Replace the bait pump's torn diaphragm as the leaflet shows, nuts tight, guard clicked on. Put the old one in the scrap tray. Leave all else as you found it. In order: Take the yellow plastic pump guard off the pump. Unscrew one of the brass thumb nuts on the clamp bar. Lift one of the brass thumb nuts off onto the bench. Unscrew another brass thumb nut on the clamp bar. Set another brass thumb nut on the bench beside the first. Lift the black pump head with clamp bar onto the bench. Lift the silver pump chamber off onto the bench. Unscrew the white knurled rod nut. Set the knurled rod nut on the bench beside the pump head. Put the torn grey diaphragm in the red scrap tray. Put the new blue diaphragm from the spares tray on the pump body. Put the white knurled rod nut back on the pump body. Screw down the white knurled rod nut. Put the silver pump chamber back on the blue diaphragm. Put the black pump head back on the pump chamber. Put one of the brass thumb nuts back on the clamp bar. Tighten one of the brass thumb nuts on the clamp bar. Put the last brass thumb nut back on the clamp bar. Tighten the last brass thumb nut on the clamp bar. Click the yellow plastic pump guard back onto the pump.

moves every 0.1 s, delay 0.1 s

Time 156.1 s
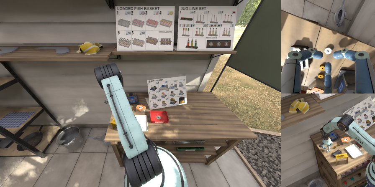C538 R446672410500600500516500599030t500477632i520512633m480511632e465551347 E410538

R500519500
R500517501
R500515500
R500512500
R500507500
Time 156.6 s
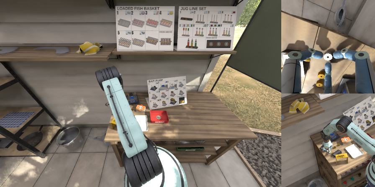C538 R446681410501600500516500599030t500477632i520512633m480511632e463556350 E410538

hold
Rt500500501m500500501
Rt500505501i496498501m503498501
hold
Rm504498500
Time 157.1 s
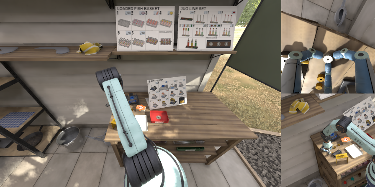C538 R446682410500600500516500599026t500479633i518511632m482511632e463557351 E410538

Rt500504500i496497500m504497500
Ri496497500m504497500
Rt500499499i499499499m501499499
Rt500501498i496498497m504498497
Rt500503497i494497495m506497495
Rt500504497
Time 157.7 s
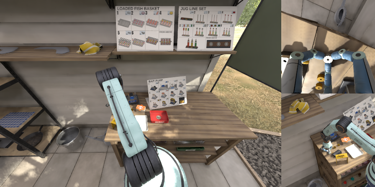C538 R446682410500600500516500599020t500482632i515509632m485509632e463557351 E410538

Rt500504498i494497497m506497497
hold
hold
R500489500
R501477502
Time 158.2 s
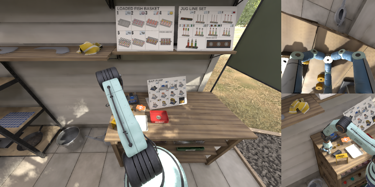C538 R446682410500600500516500599018t500482631i515508631m485509632e463557351 E410538

R507469508500496501500
R514466514500491501500
R519461520500487500500
R522458524500485500500
R524459527499485500500
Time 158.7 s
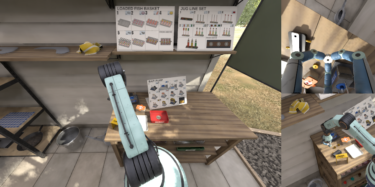C538 R452663417499600500501500600018t500482631i515508632m485509632e469549348 E410538

R526461529500484500500
R528469531500484499500
R530478534500485499500
R532488536500486500500
R534496537500486500500
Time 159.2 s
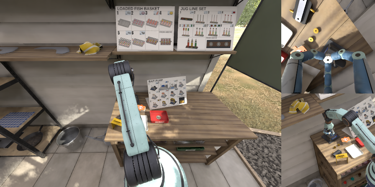C538 R468646434500600500472500596018t500482631i515508632m485509632e478550352 E410538

R526502529500489500500
R517504519501493500500
R508502509501496500500
R503501503
hold
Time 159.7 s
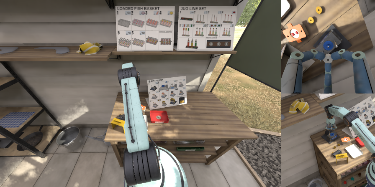C538 R478647445499600500458500591018t500482631i515508632m485509632e485560361 E410538

hold
R499510500
R498522499
R499530500
R500532500m505496497
R500525500
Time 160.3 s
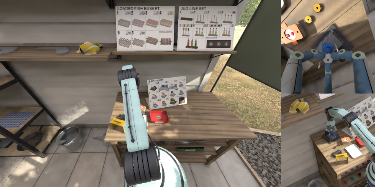C538 R478655445500600500458500591018t500482631i515509632m485509632e485563363 E410538

R500515500
R500509500
R500507499
R500504500
hold
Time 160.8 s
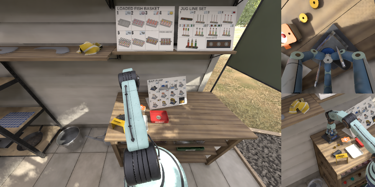C538 R478663445499600500458500591018t500482631i514509631m485508632e484567364 E410538

Ri496496497m506497496
hold
R499499499500502500500
R499499499500508499500
R500499500500515499500
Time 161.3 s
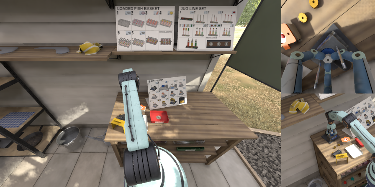C538 R478664445499600500459500591018t500482632i514508632m484508632e484567364 E410538

R500499500500518500500
R499499499500519500500t500502499i496497498m505497497
R499499499500518500500t500501499i499499499m502499499
R499500499500515500500t500499500i501501500m499500500
Rt500497500i503502500m497501500
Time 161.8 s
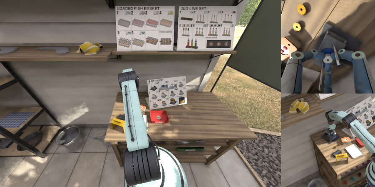C538 R478664445500600500489500599019t500482632i515508632m484509632e484568364 E410538

R500501500500498500500t500495500i504503500m496502500
R501502500500489500500
R502502501500486500500
R506501504500491500500i502501500m498501500
R510500507t500499500
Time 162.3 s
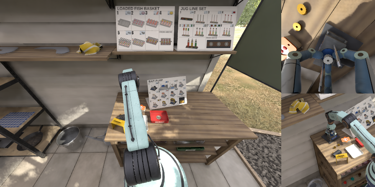C538 R478664445500600500483500598029t500477632i519511632m480511632e484568365 E410538

R509500511t500499501i501501501
R504500513
R497501506
R491500498
R486499495
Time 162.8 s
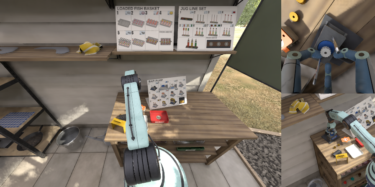C538 R481665449500600499480501598032t500476633i521512633m479512632e487573367 E410538

R481500496
R481500500
R485500502t500505498
R496501497t500505498
R506501491t500504498
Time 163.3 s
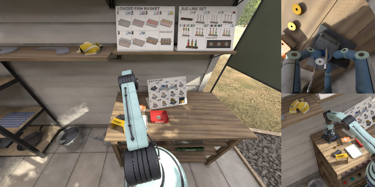C538 R473664448500600500480500598033t500475633i521512633m479512632e483573366 E410538

R517499494t500501500
R524499502t500499501
R517500510t500498501
R506500513
R496501506
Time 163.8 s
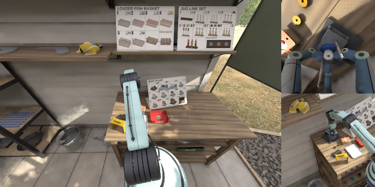C538 R481664448500600500480500598031t500477633i521512633m479512632e486571366 E410538

R491500498
R486500495
R482500497
R482500500t500504499
R486500502t500506498
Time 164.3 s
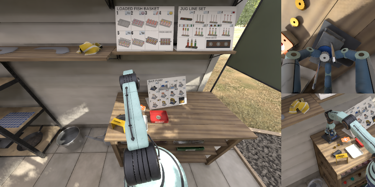C538 R476664448500600500480500598035t500472634i521512633m479512632e484572367 E410538

R495501497
R505501491t500504498
R516499494
R524499502t500499500
R518500510
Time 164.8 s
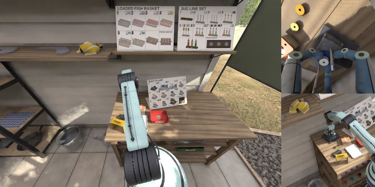C538 R476664446500600500480500598031t500478632i521512633m479512632e484569365 E410538

R506500513t500498501
R496501506
R491500498
R486500495
R482501496
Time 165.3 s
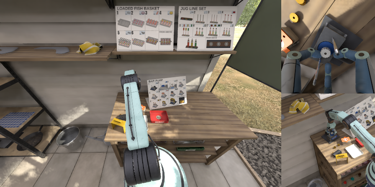C538 R480664449500600500480500598033t500474633i521512633m479512632e486573367 E410538

R482501500t500504499
R486500502t500505498
R495500497t500506498
R505500491t500504498
R516499494t500501499
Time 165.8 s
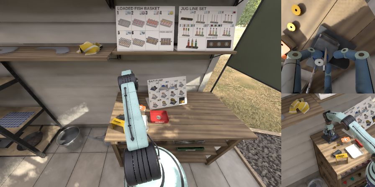C538 R473665447500600500480500598032t500476633i521512633m479512632e483572366 E410538

R524500502t500499500
R518500510t500498501
R506500513
R496501506
R491500498
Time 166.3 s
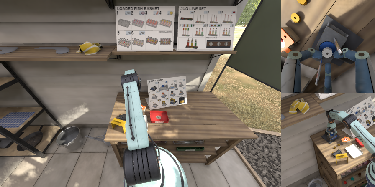C538 R481664449500600500480500598032t500476633i521512633m479512632e487573367 E410538

R486500495
R482500497
R482500500
R486500502t500506498
R495501497t500506497
